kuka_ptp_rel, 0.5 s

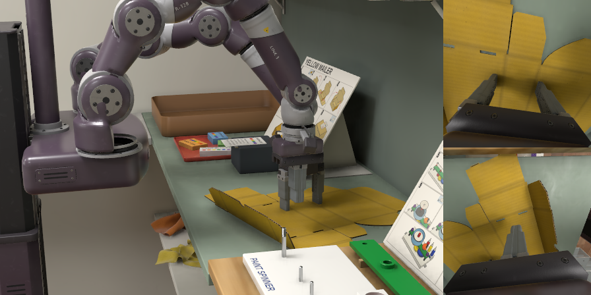R joints 3 26 27 97 1 30 -102, 440 -209 89, -1 1 -100, -99 -14 1, 0. L joints -28 62 6 72 0 40 -46, 503 -42 15, 0 0 -100, 96 28 0, 81. Torso joints 779. Base. Camera -6 -1613 584, 19 95 -26, 98 -21 -2

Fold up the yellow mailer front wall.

R: PTP_REL {A1 3.45, A2 17.52, A3 -6.43, A4 -19.94, A5 -0.14, A6 8.83, A7 45.85}
L: PTP_REL {A1 -0.01, A2 0.07, A3 -0.03, A4 -0.08, A5 0.00, A6 0.05, A7 0.01}
L: GRIP(81.0)
